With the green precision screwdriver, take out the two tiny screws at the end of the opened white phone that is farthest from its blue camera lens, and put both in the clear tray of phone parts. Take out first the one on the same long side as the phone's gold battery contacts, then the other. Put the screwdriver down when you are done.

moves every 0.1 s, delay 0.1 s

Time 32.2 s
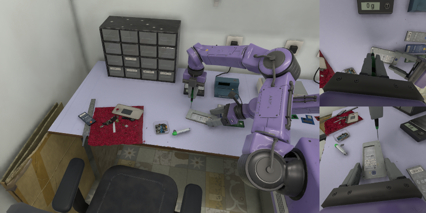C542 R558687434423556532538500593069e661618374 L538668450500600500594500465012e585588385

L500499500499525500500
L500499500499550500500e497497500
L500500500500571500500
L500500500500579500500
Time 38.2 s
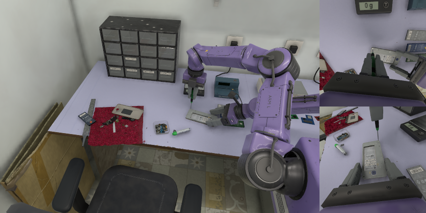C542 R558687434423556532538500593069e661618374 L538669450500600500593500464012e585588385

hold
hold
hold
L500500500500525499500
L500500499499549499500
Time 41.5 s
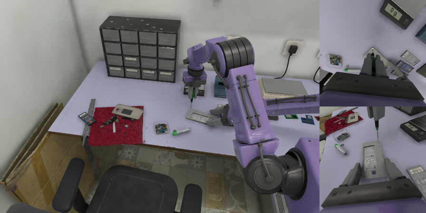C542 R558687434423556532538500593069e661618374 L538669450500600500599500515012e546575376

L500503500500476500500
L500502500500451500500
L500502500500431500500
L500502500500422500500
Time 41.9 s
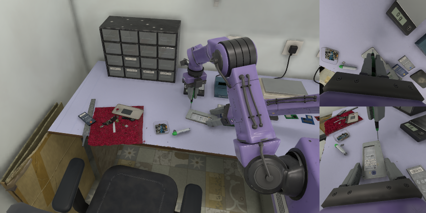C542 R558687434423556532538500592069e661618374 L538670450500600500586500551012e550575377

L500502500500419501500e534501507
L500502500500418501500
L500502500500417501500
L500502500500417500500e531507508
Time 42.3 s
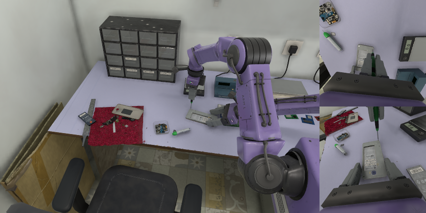C542 R558687434423556532538500592069e661618374 L538670450500600500516500599012e559575379

L500502500500417500500
L500502500499418500500
L500502500499418500500
L500502500499418500500e524510507
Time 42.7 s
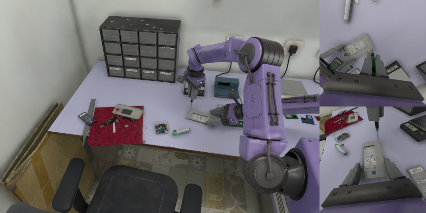C542 R558687434423556532538500592069e661618374 L538670450500600500434500575012e568577381

L500502500500417501500
L500502500500417501500
L500502500500417501500
L500502500500418500500e517512505
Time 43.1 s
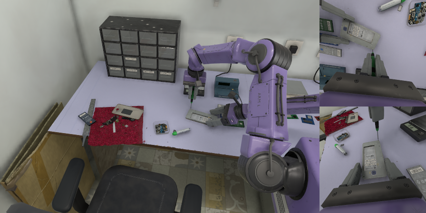C542 R558687434423556532538500592069e661618374 L538670450500600500400500496012e574580383

L499502500500418500500
L500502500500418500500
L500502500500417500500e514511505
L500502500500417500500
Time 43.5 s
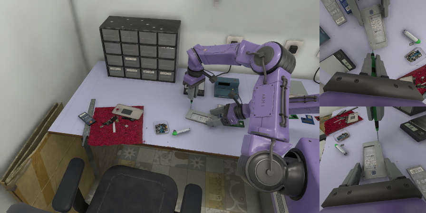C542 R558687434423556532538500592069e661618374 L538670450500600500440500420012e578583384

L500502500500417500500
L500502500500417500500e512510504
L500502500500417500500
L500502500500418501500
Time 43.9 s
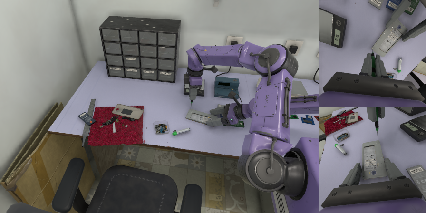C542 R558687434423556532538500592069e661618374 L538670450501600500525500403012e582586385

L500502500499418501500e509510503
L500501500500422501500
L500498500500442500500
L500494500500466500500
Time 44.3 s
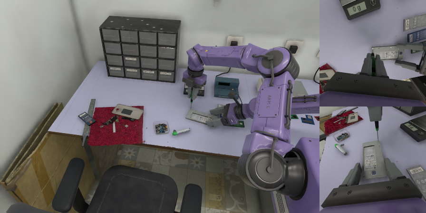C542 R558687434423556532538500593069e661618374 L538670450500600500588500453012e584588385

L500494500500486500500
hold
L500498500
hold
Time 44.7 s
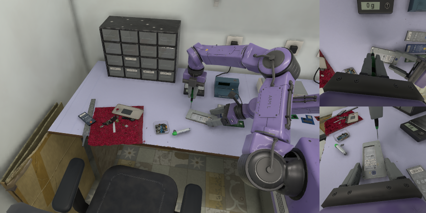C542 R558687434423556532538500593069e661618374 L538668450500600500593500464012e584588385

hold
L500500500500525500500e500500500
L500500500500549500500
L500500500500571500500
L500500500500579500500e493493498
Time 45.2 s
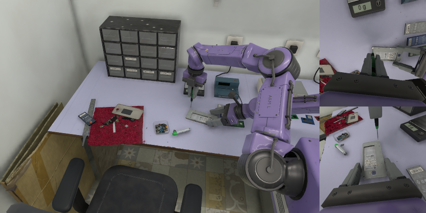C542 R558687434423556532538500593069e661618374 L538668450500600500573500432012e584587385

L500500500500581500500
L500500499500582500500e493494498
L500500500500581500500
L500500500500582500500
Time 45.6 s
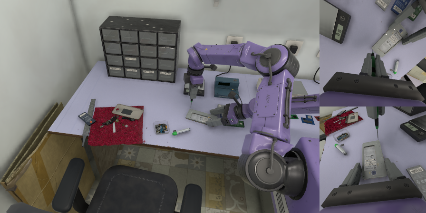C542 R558687434423556532538500593069e661618374 L538668450500600500494500400012e581585384

L500500500499582500500e489492497
L500500500500582500500
L500500500499582500500
L500500500500582500500e487491497
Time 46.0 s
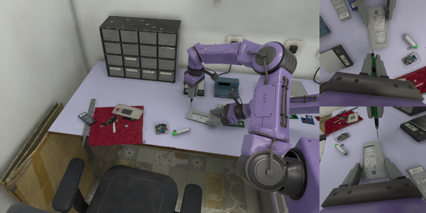C542 R558687434423556532538500593069e661618374 L538668450500600500419500442012e577582383

L501500500500582500500
L501500500500582500500
L500500500500582500500e483491495
L500500500500582500500
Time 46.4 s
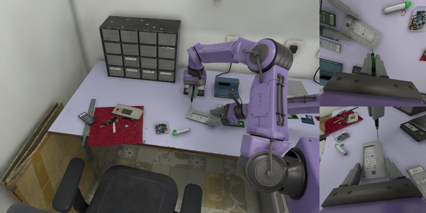C542 R558687434423556532538500593069e661618374 L538668450500600500404500527012e572579382

L500500500500582500500
L500500500500581500500e479492494
L500500500500581500500
L500500500500581500500
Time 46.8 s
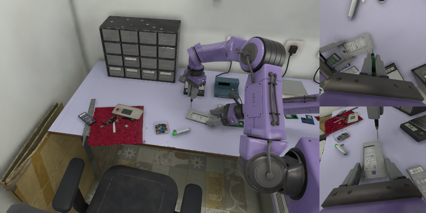C542 R558687434423556532538500593069e661618374 L538669450500600500460500592012e565576380

L500500500500582500500e475494494
L500499500500582500500
L501500500500582500500
L501499500500582500500
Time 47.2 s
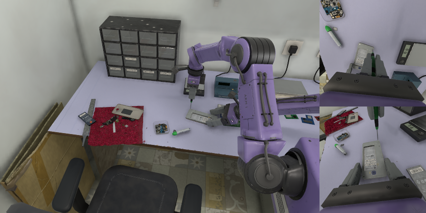C542 R558687434423556532538500593069e661618374 L538669450500600500546500589012e557575378

L501500500500582500500e469500493
L500500500500578499500
L500501500500557500500
L500502500
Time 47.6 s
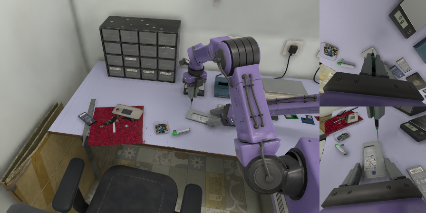C542 R558687434423556532538500593069e661618374 L538669450500600500597500525012e547575376

L500503500500513500500e489502499
L500504500500499500500
L500504500500476500500
L500502500500451500500
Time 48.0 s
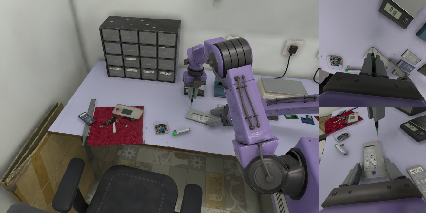C542 R558687434423556532538500593069e661618374 L538670450500600500598500519012e545575376

L500502500500431500500
L500502500500421500500
L500502500500418500500
L500502500500417501500
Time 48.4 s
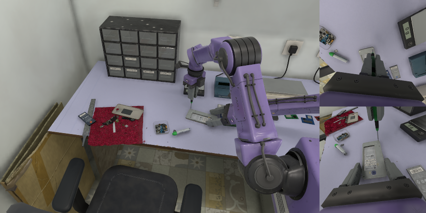C542 R558687434423556532538500592069e661618374 L538670450500600500557500582012e553575378

L500502500500417501500e533504508
L500502500499417501500
L499502500500417500500
L499502500500417500500e529508508
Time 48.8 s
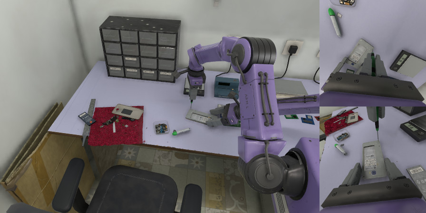C542 R558687434423556532538500592069e661618374 L538670450500600500473500596012e562576380

L499502500500417500500
L500502500499417500500
L500502500499417500500
L500502500500417501500e523512506
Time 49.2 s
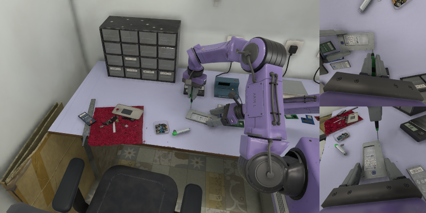C542 R558687434423556532538500592069e661618374 L538670450501600500408500539012e569578382

L500502500500417501500
L500502500500417501500
L500502500500417500500e519512506
L500502500500417500500
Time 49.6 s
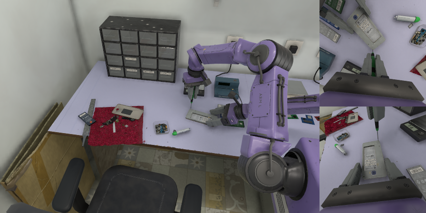C542 R558687434423556532538500592069e661618374 L538670450500600500407500464012e574580382

L500502500500417500500
L500502500500417500500
L500502500500417500500e513511504
L500502500500417500500
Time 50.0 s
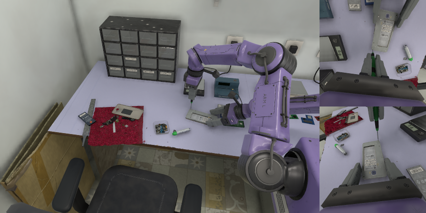C542 R558687434423556532538500592069e661618374 L538670450500600500470500405012e579583384

L500502500499417501500
L500502500499417501500e511510504
L500502500500417501500
L499501500500421501500e510509503
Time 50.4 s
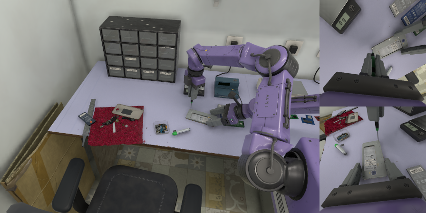C542 R558687434423556532538500593069e661618374 L538670450500600500564500423012e583587385

L500498500500441500500
L500494500
hold
hold
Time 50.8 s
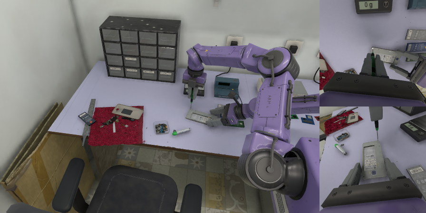C542 R558687434423556532538500593069e661618374 L538669450500600500593500463012e584588385

hold
L500499500
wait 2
L500499500500524500500
L500499500500549500500e497497499
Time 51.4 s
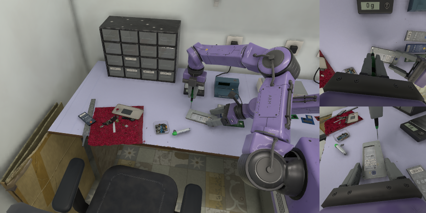C542 R558687434423556532538500593069e661618374 L538668450500600500593500464012e584587385

L500500501500571500500
L500500500500579500500
L500500500500581500500e492493498
L500500500500581500500
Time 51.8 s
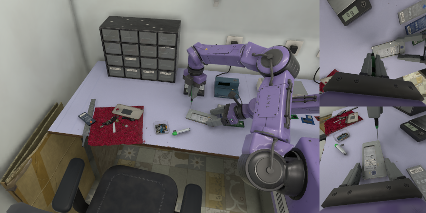C542 R558687434423556532538500593069e661618374 L538668450500600500547500412012e582585384

L500500500500582500500
L500500500500582500500e490492497
L500500500500582500500
L500500500500582500500
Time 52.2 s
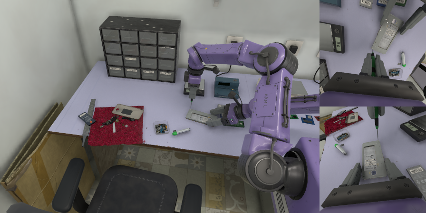C542 R558687434423556532538500593069e661618374 L538668450500600500461500408012e579583383

L501500500500582500500e487492497
L500500500500582500500
L500500499499582500500
L500500500500581500500e483491496
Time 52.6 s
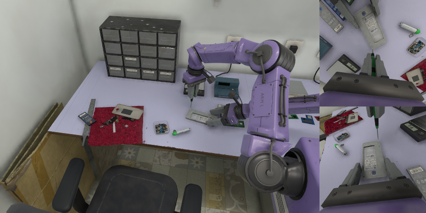C542 R558687434423556532538500593069e661618374 L538668450500600500408500462012e576580382

L500500500500582500500
L501500500500582500500
L500500500500582500500e479492495
L500500500500582500500
